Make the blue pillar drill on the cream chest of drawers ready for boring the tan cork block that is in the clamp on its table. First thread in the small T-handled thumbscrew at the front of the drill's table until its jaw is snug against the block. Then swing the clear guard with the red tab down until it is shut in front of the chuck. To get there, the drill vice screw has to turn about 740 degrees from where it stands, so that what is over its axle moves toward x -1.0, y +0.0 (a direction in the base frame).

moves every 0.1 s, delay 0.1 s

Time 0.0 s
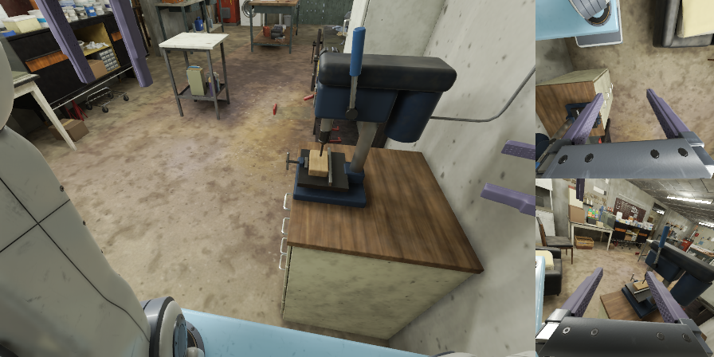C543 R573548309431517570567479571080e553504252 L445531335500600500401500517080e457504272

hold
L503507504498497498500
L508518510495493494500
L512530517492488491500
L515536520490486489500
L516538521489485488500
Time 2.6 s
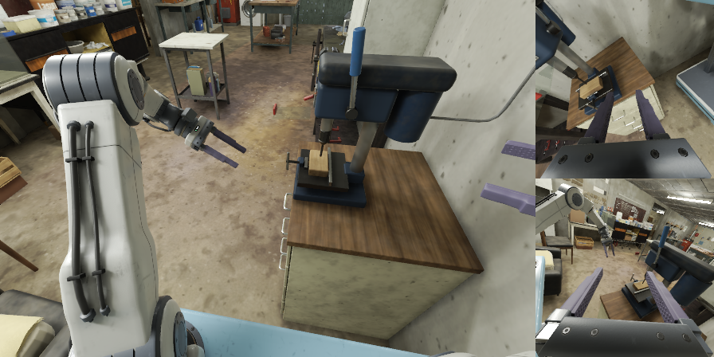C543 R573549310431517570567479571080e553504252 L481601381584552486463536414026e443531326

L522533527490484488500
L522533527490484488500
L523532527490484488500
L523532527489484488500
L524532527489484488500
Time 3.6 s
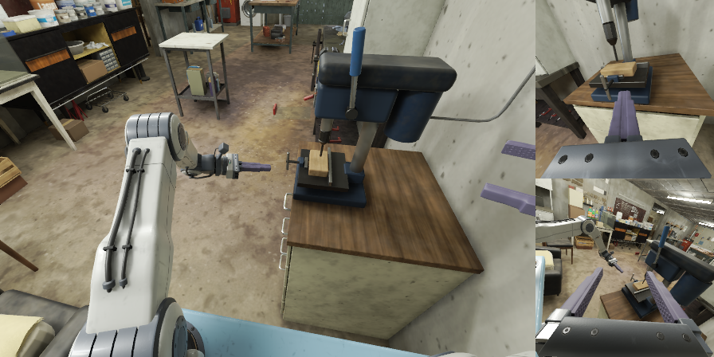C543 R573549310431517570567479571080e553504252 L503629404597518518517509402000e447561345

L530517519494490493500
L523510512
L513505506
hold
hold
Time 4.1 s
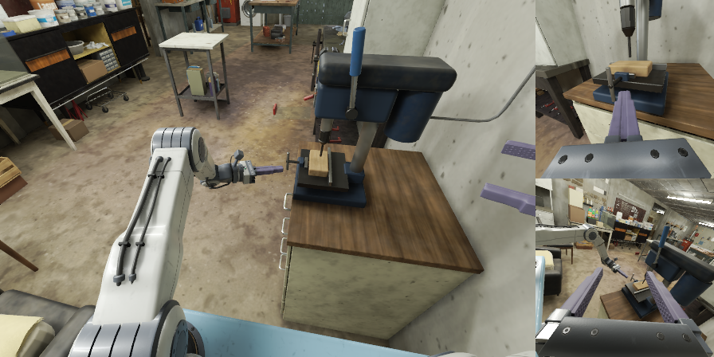C543 R573549310431517570567479571080e553504252 L512635411595512527528500404000e454570348

hold
L509503504
L517508508
L522513512
L518515514
L513515519
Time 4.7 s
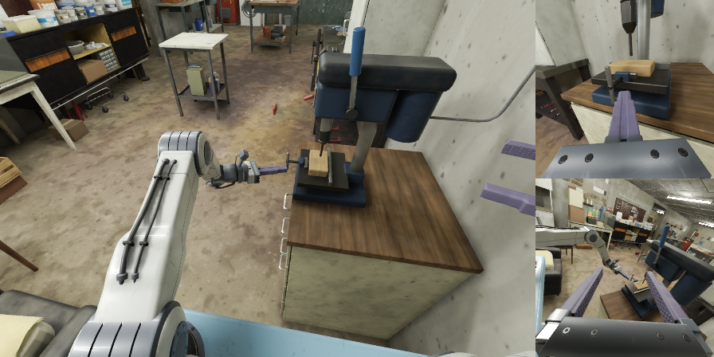C543 R573549310431517570567479571080e553504252 L517637413595512527527500404000e457573348

L510513524
L508506527
L506498529
L504487526
L503478522
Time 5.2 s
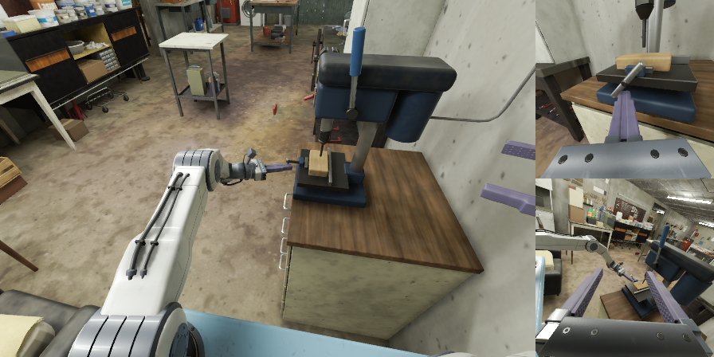C543 R573549309431517570567479571080e553504252 L522641423596512527527500404000e460586350

L502472513
L501469504
L500469494
L499472485
L498481476
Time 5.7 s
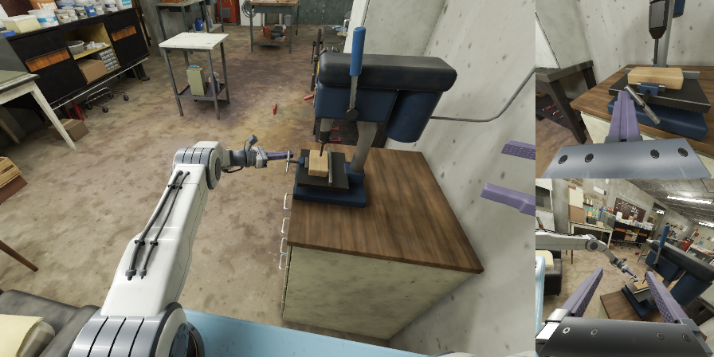C543 R573548310431517570567479571080e553504252 L522631428595512528528500404000e460582349

L497490471
L496501469
L496510470
L497520476
L498526484
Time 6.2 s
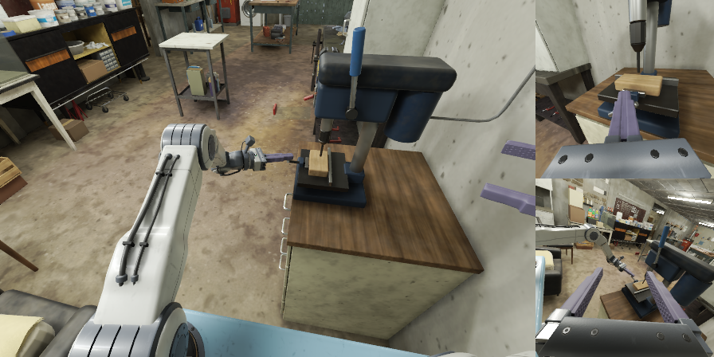C543 R573549310431517570567479571080e553504252 L521627417595512528528501404000e460567347

L500530494
L501531503
L502529513
L503523521
L504513527
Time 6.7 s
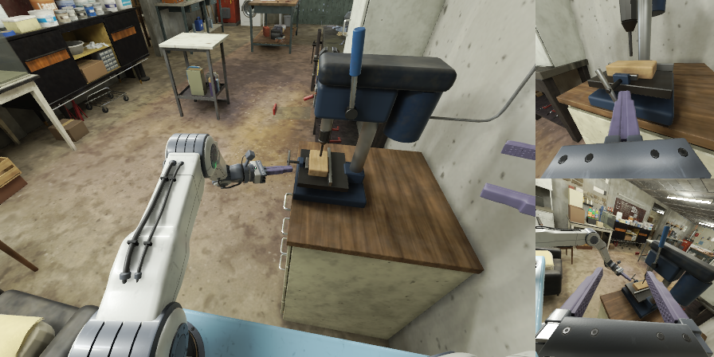C543 R573549310431517570567479571080e553504252 L521638414596512527527500404000e460576349

L505504530
L504492530
L504483526
L503475518
L502471510
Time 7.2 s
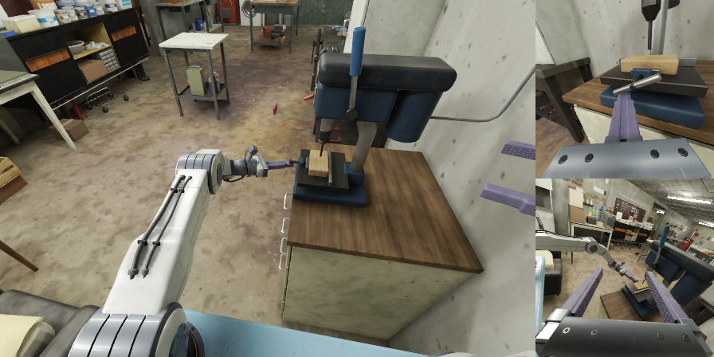C543 R573549310431517570567479571080e553504252 L523639426596512527527500404000e461588349

L501469499
L500469490
L499475481
L498483475
L497492473
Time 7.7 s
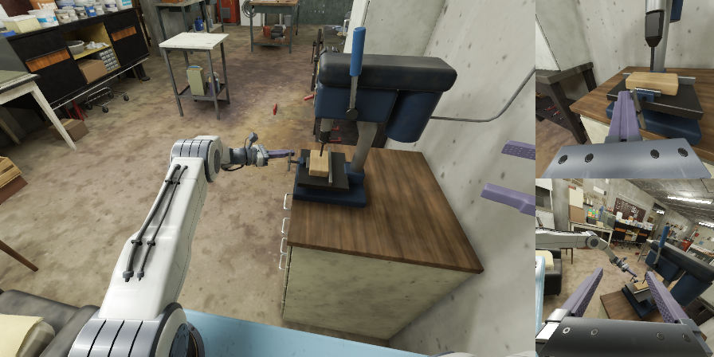C543 R573548310431517570567479571080e553504252 L523628425595512528528501404000e461576349

L497499473
L497506476
L498510477
L499510480
hold
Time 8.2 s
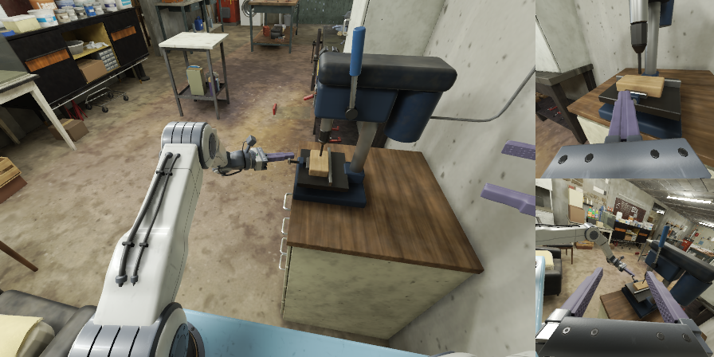C543 R573549309431517570567479571080e553504252 L522626418595511530530502405000e460566347

hold
hold
L498503492
L495498499
L483493500497504504500
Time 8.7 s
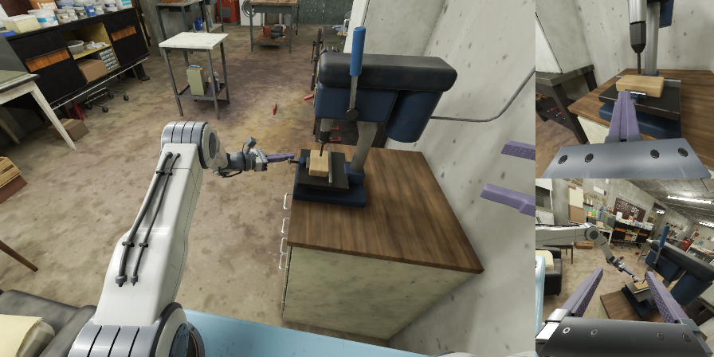C543 R573549309431517570567479571080e553504252 L522626418595511530530502405000e460566347

L470488498499504508500
L458482498500504514500
L457473502502505518540
L460466505502505521540
L463461506502505522540
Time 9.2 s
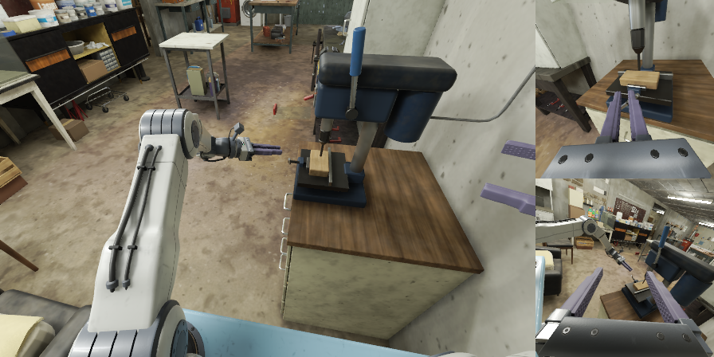C543 R573548310431517570567479571080e553504252 L508618418593527525524506403027e454559345

L468457508502504522516
L473453508503504522500
L479450509503504522500
L485448508503505522500
L493447507502505522500
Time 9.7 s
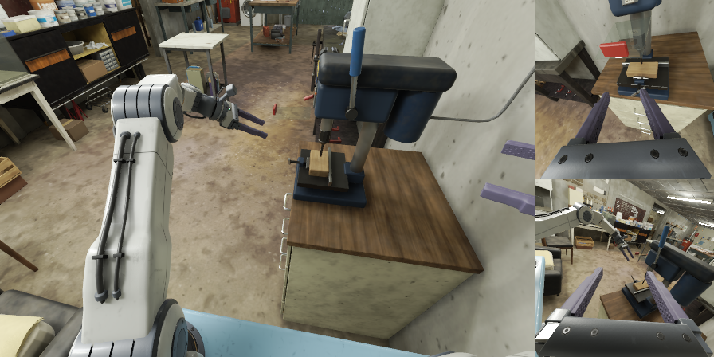C543 R573549310431517570567479571080e553504252 L496599421581555521514516402056e451545338

L502449505502505522500
L516460502502504521500
L527475499502503519500
L530493497502502513500
L526503497501501507500
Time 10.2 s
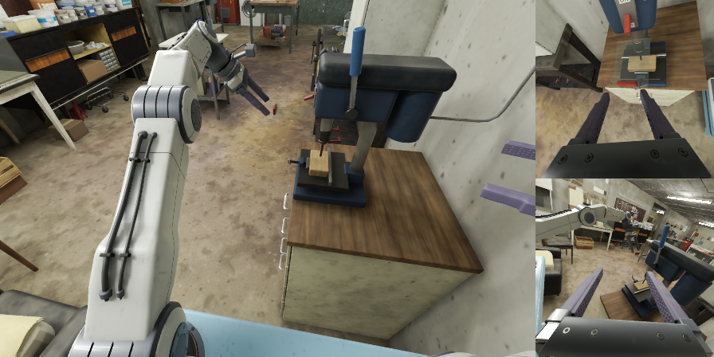C543 R573549310431517570567479571080e553504252 L500581423562577518502522402056e458546339

L515506498
hold
hold
L501500500500500500478
hold
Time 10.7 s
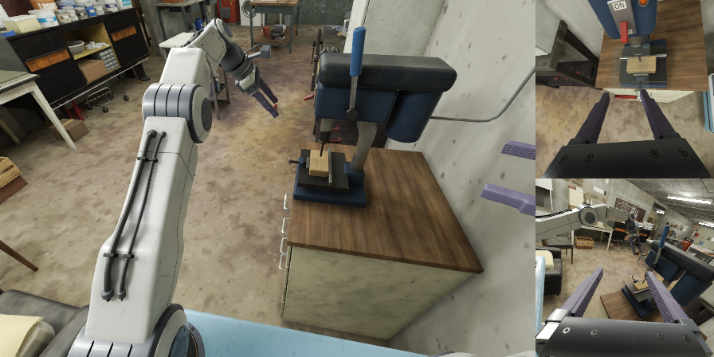C543 R573549310431517570567479571080e553504252 L506583422559579519501522403055e463545338

hold
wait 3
L500506502500500496500
L501514502500500492500
L502523501499500487500
L505530501499500485500
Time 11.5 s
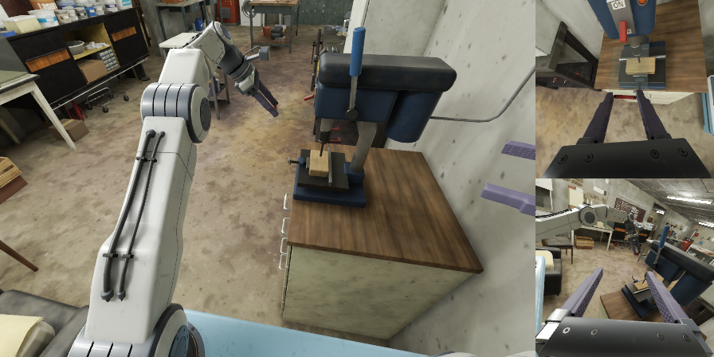C543 R573548310431517570567479571080e553504252 L506584422562577517501521402042e462544338

L508534500499500483500
L512536500499500482500
L516535499499500481500
L520533499499500481500
L523530498499500481500
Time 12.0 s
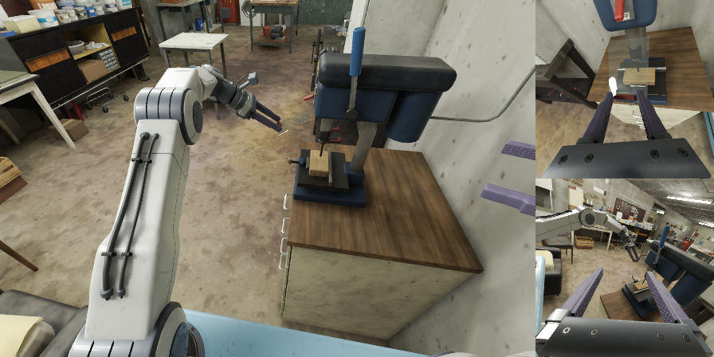C543 R573549310431517570567479571080e553504252 L510598421580558514507515401043e459548340

L525527498499500482500
L526523498499499483500
L526520498499499484500
L525517498500498486500
L523514499500498488500
